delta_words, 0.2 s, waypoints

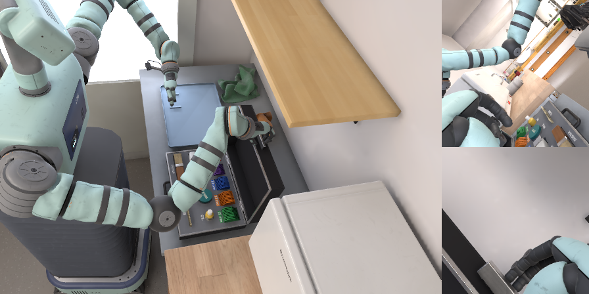R 216 777 627, 22 97 9, 91 -24 34, 21, tips 13 23 105, 18 57 105, 4 56 106. L -80 870 841, 11 88 -46, -21 47 86, 30, tips 13 -10 91, 13 -68 92, 5 -37 62. Base. Camera 1061, 9 79 60, 99 -12 0

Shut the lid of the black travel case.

R left 41 up 2 near 9 tipaway 2 ccw 3 tipright 4 close 1t500500500i500499500m499499499 L right 0 open 1t500500500i500500500m500500500 B500500500
